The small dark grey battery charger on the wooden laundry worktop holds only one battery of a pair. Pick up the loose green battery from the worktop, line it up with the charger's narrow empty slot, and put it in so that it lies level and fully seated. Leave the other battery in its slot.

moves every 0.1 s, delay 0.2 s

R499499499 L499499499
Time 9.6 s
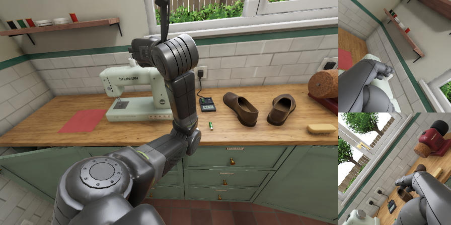C538 R595538268431505572572506569096t515488623i521606624m504606625r487607622l472604602e602595165 L486521372519511598598498481096t515512623i521394624m504394625r487393622l472396602e507594331

hold
Li501500500r500511501l500502501
Li502500500m501500500r500542494l502524507
R499499500 Lm502500500r502564467l506554496
Li502500500r503552448l507562468
Lr502525456l504539454
Ll502512462
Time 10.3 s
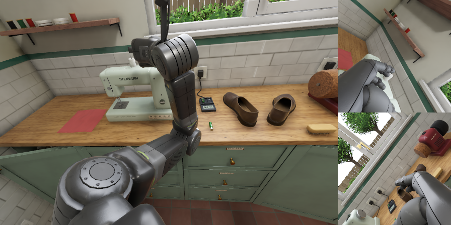C538 R595538268431505572572506569096t515488623i521606624m504606625r487607622l472604602e602595166 L486521372519511598598498481096t515512623i523395624m505394625r488449604l476436606e507594331

Lr500500495l500500484
Li500502501r500499495l501499494
L504506499495500501500t500494501i500509501m500506500e510501492
L513517499488499502500t500489501i500514501m500512500e522501482
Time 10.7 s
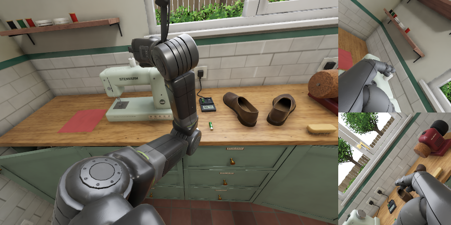C538 R595538268431505572572506569096t515488623i521606624m504606625r487607622l472604602e602595166 L486521372519511598598498481096t515512623i524395624m506394625r490461570l478462561e507594331

L521526498482499504500t500489501i500512500m500512500e525502480
L524529497480499504500t500487500i500510499m500512500e519502484
L523529498480499504500t500487500i500511500m500512500e514501487
L521529499480499504500t500487500i500512500m500512500e520500479
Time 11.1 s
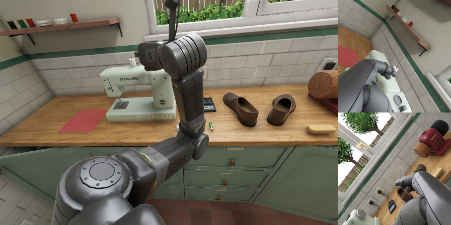C538 R596538268431505572572506569096t515488623i521606624m504606625r487607622l472604602e602595166 L492530371518528594598499482079t515501624i524409625m506406625r490460567l479461559e514595325

L521529499480499504500t500487500i500513500m500512500e523500475
L523530499479499504500t500489500i500512500m501512500e524499473
L523529499479499504500t500490500i500507500m501512500
L523530499479499504500t500491500i500505500m500505500
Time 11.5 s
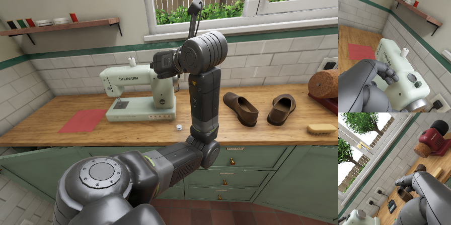C538 R595538268431505572572506569096t515488623i521606624m504606625r487607622l472604602e602595166 L501543371514553584599500484049t515485624i524424625m506420625r490460567l479461559e522595316

L522529500480499504500t500498500i500503500m500505500e512498484
L522530500480499504500t500497500e516496478
L522530500480499504500i500502500r500500499e519493475
L523530500480499504500t501490498i499505499m500505498r500500497l500500498e519491476
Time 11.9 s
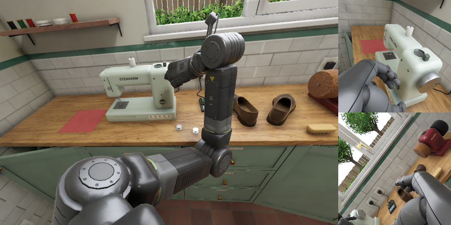C538 R595538268431505572572506569096t515488623i521606624m504606625r487607622l472604602e602595165 L510556370509575565599501485032t515477624i524431625m506429625r490460567l479461559e528594308

L523530500480499504500t500498500i500501500m500501500r500500499l500501500e517488479
L523530501480499504500i500499500l500500501e516486481
L522531501480499504500r500500501e515483483
L522531501480499504500e514481486
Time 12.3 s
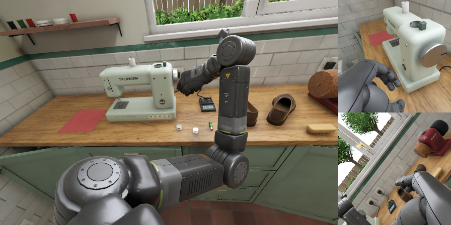C538 R595538268431505572572506569096t515488623i521606624m504606625r487607622l472604602e601595166 L519569369503591542599504486024t516472624i523434625m507433625r490460565l479461559e534589300

L522531501480499504500e513478490
L522531501480499504500e511475494
L522531502480499504500e509473498
L522532501480499504500e508469503
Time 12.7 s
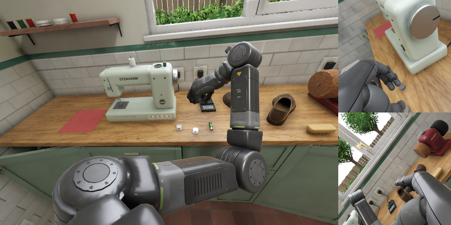C538 R595538268431505572572506569096t515488623i521606624m504606625r487607622l472604602e602595166 L528582368496599515599506487028t515474624i524432625m507432625r490460566l479461560e540581295

L521532501481499504500e505468508
L520528501483500503500e502468514
L514519501488500502500e499476514
L506510500494500500500e499487508
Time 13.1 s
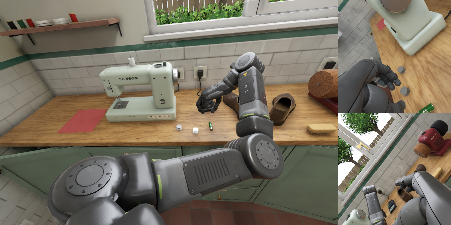C538 R595538268431505572572506569096t515488623i521606624m504606625r487607622l472604602e601595165 L537595367490599488599509486028t515474624i524432625m507432625r490460566l479461560e542568298

hold
L498499500
hold
L499502500
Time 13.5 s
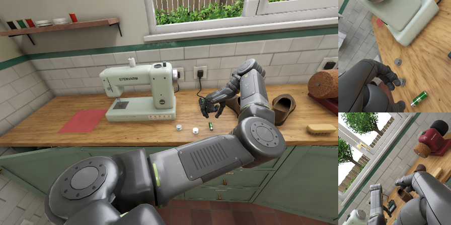C538 R595538268431505572572506569096t515488623i521606624m504606625r487607622l472604602e601595165 L540599367489597480599509486028t515474624i524432625m507432625r490460566l479461560e542565300

L499514501e498512503
L499526502e495521505
L499532503e493525505
L499529502e494521505
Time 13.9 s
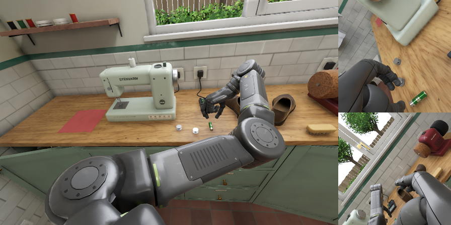C538 R595538268431505572572506569096t515488623i521606624m504606625r487607622l472604602e601595166 L540602367489597481599508486028t515474624i524432625m507432625r490460566l479461560e541569301

L499524501e495517503
L499516500e496512502
L499508500
hold
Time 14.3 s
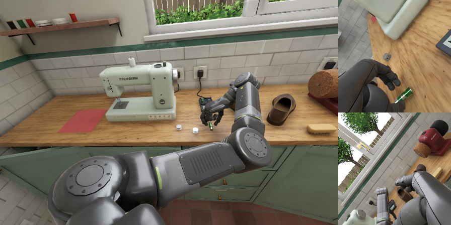C538 R595538268431505572572506569096t515488623i521606624m504606625r487607622l472604602e601595165 L540613368489597481599509486028t515474624i524432625m507432625r490460566l479461560e539576301

hold
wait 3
L498498500
hold
hold
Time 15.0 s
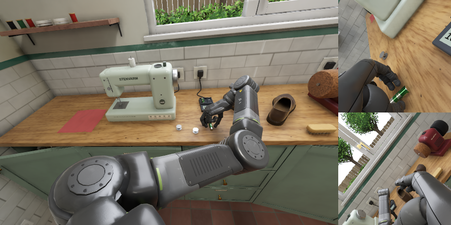C538 R595538268431505572572506569096t515488623i521606624m504606625r487607622l472604602e601595165 L540615368489597481599508486028t515474624i524432625m507432625r490460566l479461560e538577302

hold
L499502500t500496500i500503500m500504500
L499504500t500494500i500504500m500505500
Li500505500m500505500
Lt500495500i500505500m500505500
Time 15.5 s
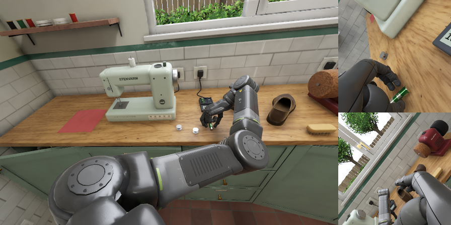C538 R595538268431505572572506569096t515488623i521606624m504606625r487607622l472604602e601595166 L540615368489598481599508486023t515472625i524434625m507435625r490460566l479461560e538577302

Lt500495500i500505500m500505500
L498502500t501495500i500505500m500505500
Lt501494500i500505500m500505500
Lt501493500i500505500m500505500
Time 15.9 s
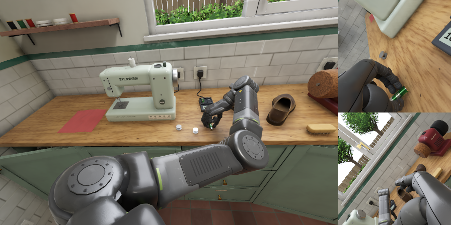C538 R595538268431505572572506569096t515488623i521606624m504606625r487607622l472604602e601595166 L540615368489598481599508486013t514468625i524440625m507441625r490460566l479461560e538577302

Lt501496499i500501500m500501499
L498500499t501492497i499502499m499503498r500500499l500500499
L498495499t502488496i499504498m499504497r500500497l500500497
L498490504501502500500t502486496i499506498m499506498l501500497
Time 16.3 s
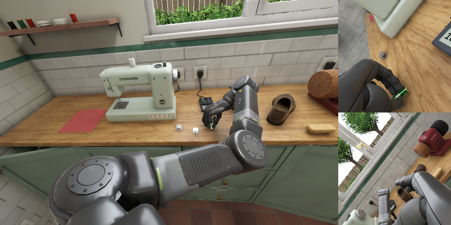C538 R595538268431505572572506569096t515488623i521606624m504606625r487607622l472604602e601595166 L540615368489598481599508486010t514467625i524441626m507442625r490460566l479461560e538577302

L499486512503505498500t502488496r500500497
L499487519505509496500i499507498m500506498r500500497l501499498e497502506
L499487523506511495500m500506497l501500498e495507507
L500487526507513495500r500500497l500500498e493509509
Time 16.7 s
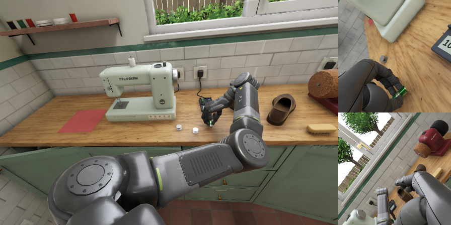C538 R595538268431505572572506569096t515488623i521606624m504606625r487607622l472604602e601595165 L540611372491598485598506480008t514465624i524441626m506443626r490460562l479460556e538576303

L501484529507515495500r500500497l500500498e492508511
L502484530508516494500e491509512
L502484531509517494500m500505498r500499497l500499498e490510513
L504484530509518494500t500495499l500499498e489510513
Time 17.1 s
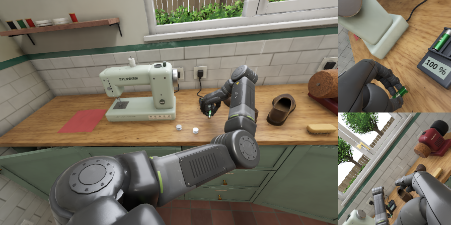C538 R595538268431505572572506569096t515488623i521606624m504606625r487607622l472604602e601595165 L541606383495600495592502462000t516458622i523446624m506447623r490460559l479460554e535580307

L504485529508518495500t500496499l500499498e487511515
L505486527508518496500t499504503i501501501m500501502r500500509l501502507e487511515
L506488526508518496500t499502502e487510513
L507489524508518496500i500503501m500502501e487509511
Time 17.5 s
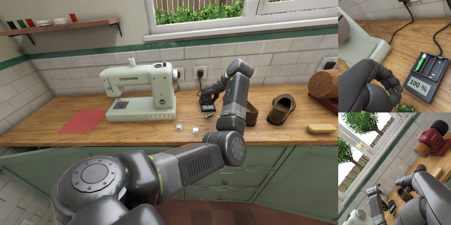C538 R595537268431505572572506569096t515488623i521606624m504606625r487607622l472604602e602595165 L544600396502600507580502440000t516457622i523446625m506448624r490460559l479460553e530584312

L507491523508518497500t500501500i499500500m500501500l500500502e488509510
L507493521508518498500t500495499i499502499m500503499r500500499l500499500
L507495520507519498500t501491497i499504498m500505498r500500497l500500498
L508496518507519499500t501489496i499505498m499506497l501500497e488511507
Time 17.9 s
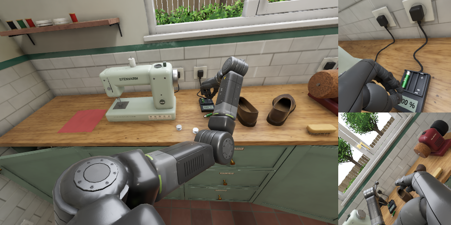C538 R595538268431505572572506569096t515488623i521606624m504606625r487607622l472604602e602595165 L548596405509598516563507423000t515459624i523448625m506449625r490460566l479461559e526587316

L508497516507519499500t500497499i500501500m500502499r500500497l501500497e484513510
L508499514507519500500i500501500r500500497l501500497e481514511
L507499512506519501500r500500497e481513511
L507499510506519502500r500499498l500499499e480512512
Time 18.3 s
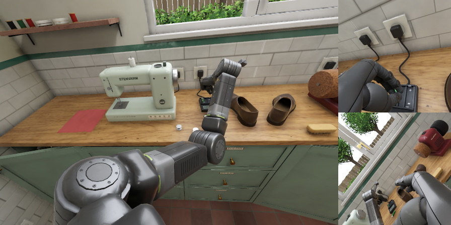C538 R595538268431505572572506569096t515488623i521606624m504606625r487607622l472604602e602595165 L552596412515597521541514410000t515458624i524448625m506450625r490460562l479461556e521592320

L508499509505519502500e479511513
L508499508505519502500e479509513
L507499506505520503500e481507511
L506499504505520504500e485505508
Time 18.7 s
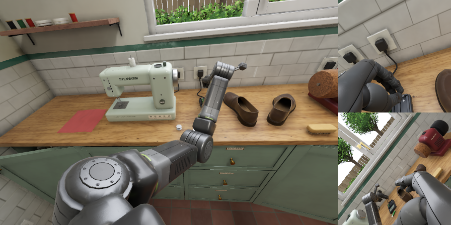C538 R595537268431505572572506569096t515488623i521606624m504606625r487607622l472604602e602595165 L555595416517596524515522404000t515458624i524448625m507450625r490459560l479460555e513596325

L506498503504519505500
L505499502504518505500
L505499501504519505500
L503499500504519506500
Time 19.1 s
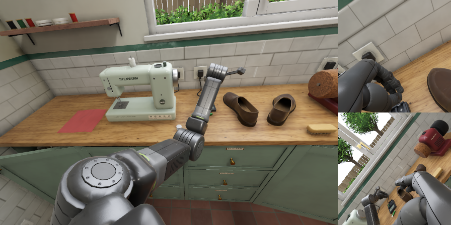C538 R595538268431505572572506569096t515488623i521606624m504606625r487607622l472604602e602595165 L558596418517595525488527405000t515458624i524448625m507450625r490459560l479460555e508597328

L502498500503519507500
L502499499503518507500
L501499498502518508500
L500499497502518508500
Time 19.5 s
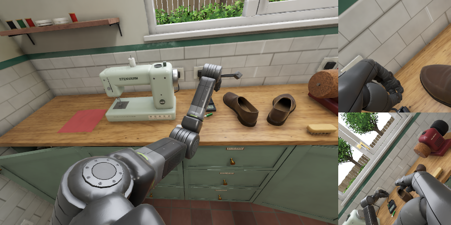C538 R595538268431505572572506569096t515488623i521606624m504606625r487607622l472604602e602595165 L559596418515596525461529413000t515458624i524448625m507450625r490459560l479460555e504597330

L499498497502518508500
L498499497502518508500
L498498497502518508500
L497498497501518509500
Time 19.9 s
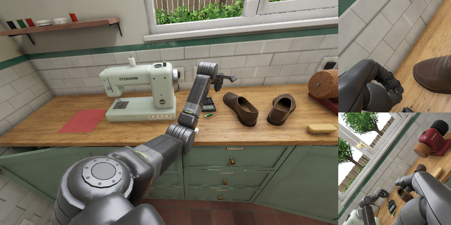C538 R595538268431505572572506569096t515488623i521606624m504606625r487607622l472604602e602595165 L559596417510596525438525426000t515458624i524448625m507450625r490459560l479460555e501595334

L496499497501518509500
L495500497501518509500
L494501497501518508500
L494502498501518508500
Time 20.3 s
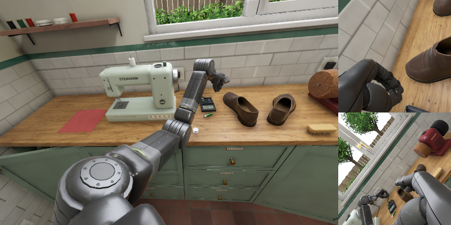C538 R595538268431505572572506569096t515488623i521606624m504606625r487607622l472604602e602595165 L558596416504597525419518445000t515458624i524448625m507450625r490459560l479460555e498591337

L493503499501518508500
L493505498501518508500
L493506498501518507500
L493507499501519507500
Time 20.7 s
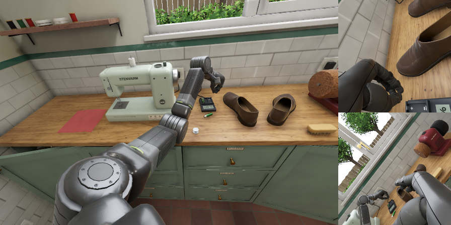C538 R595538268431505572572506569096t515488623i521606624m504606625r487607622l472604602e602595165 L555598416499597526406508467000t515458624i524448625m507450625r490459560l479460555e496587340

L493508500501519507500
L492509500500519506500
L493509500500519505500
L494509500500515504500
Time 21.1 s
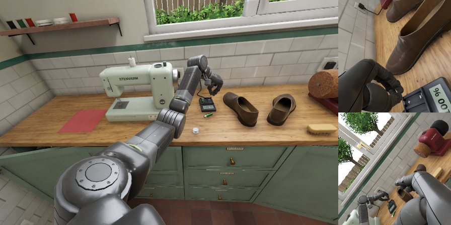C538 R595538268431505572572506569096t515488623i521606624m504606625r487607622l472604602e602595165 L553602416497596527400499492000t515458624i524448625m507450625r490459560l479460555e494583343

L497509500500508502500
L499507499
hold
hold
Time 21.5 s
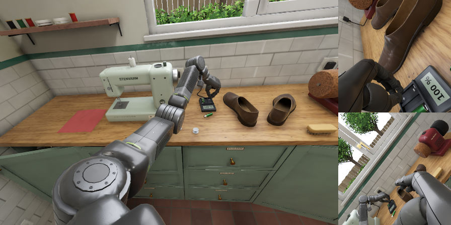C538 R595538268431505572572506569096t515488623i521606624m504606625r487607622l472604602e602595165 L551606416498596527400496507000t515458624i524448625m507450625r490459560l479460555e494580344

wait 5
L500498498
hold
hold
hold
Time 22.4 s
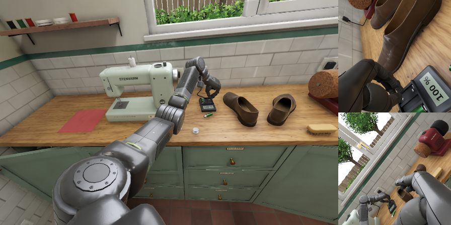C538 R595538268431505572572506569096t515488623i521606624m504606625r487607622l472604602e602595165 L552606416498596527400496506000t515458624i524448625m507450625r490459560l479460555e494581344

L503494496500493497500t500499499i500500499m500500499r499500501
L507488494499486494500t500505500i500494500m500493500r500500502l500500502
L509486492498481492500t500512501i500488501m500488501r500501505l500500503
L508486493498480492500t499514501i500486501m500488500r500501505
L507488493498481492500i500490500m500489500r500501503
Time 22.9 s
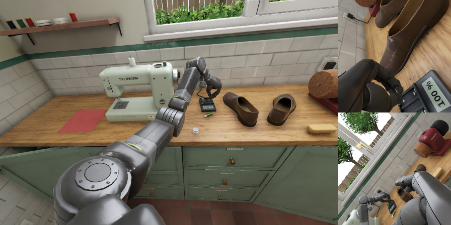C538 R595538268431505572572506569096t515488623i521606624m504606625r487607622l472604602e602595165 L553603415499596526400501494000t515460624i524446625m507446625r490459562l479460556e494585342

L505488494498481492500l500500502
L504490494498481492500t500502500
L503491494498481492500l500501501
L502492494498481492500l500501501
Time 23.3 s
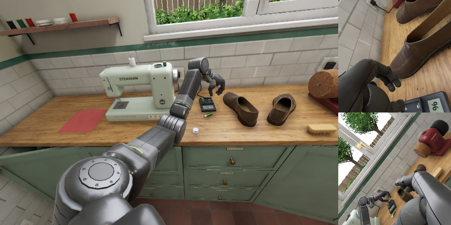C538 R595538268431505572572506569096t515488623i521606624m504606625r487607622l472604602e602595165 L556599412503597524406511468024t515472624i524433625m507434625r490460566l479460559e495591339

L501492495498481492500
L501494494498481492500
L499494494498480492500
L498496493498481492500e509513487
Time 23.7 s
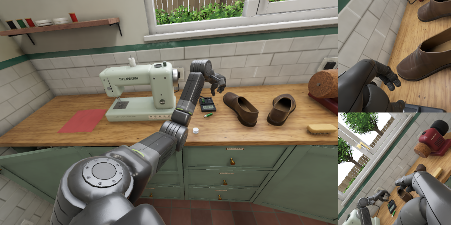C538 R595538268431505572572506569096t515488623i521606624m504606625r487607622l472604602e602595165 L557596410508597522419519444025t515473625i524433625m507433625r490460566l479461560e496597335

L496496493498481492500
L495498492497481493500
L492498491497480495500
L490500490497480496500
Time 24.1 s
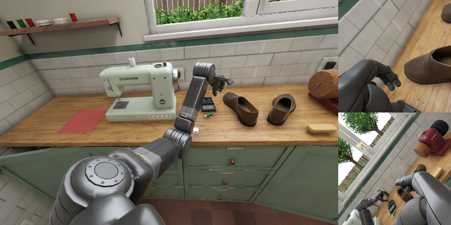C538 R595538268431505572572506569096t515488623i521606624m504606625r487607622l472604602e602595165 L557595408513597522440526425025t515473625i524433625m507433625r490460566l479461560e499602330

L489501489497480496500
L488501488497480496500
L487502486497480496500
L487503485497480496500
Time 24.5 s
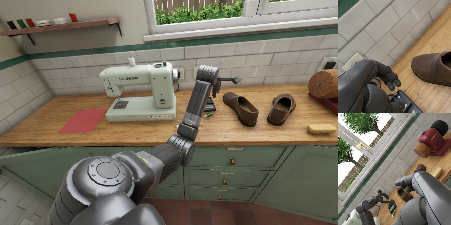C538 R595538268431505572572506569096t515488623i521606624m504606625r487607622l472604602e602595165 L553595404513597522464525410025t515473625i524433625m507433625r490460566l479461560e502606325

L487505484496480496500e497509493
L487506483496480496500e495508494
L485506483497479496500e497508492
L486507480497480496500e497509493
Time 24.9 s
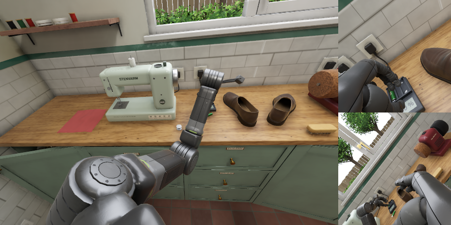C538 R595538268431505572572506569096t515488623i521606624m504606625r487607622l472604602e602595165 L548597398513597521492522403025t515473625i524433625m507433625r490460566l479461560e501609321

L487508479497480496500e496509494
L487510478496480496500e499509491
L488509479496482496500
L491506486498488497500
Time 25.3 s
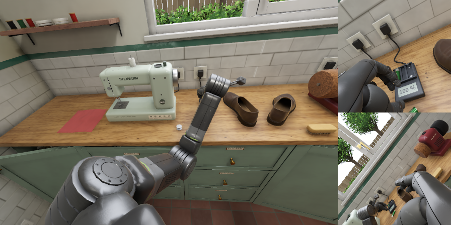C538 R595537268431505572572506569096t515488623i521606624m504606625r487607622l472604602e602595165 L543600391513597521521518404025t515473625i524433625m507433625r490460566l479461560e500613318

L496502494499495499500
hold
hold
hold
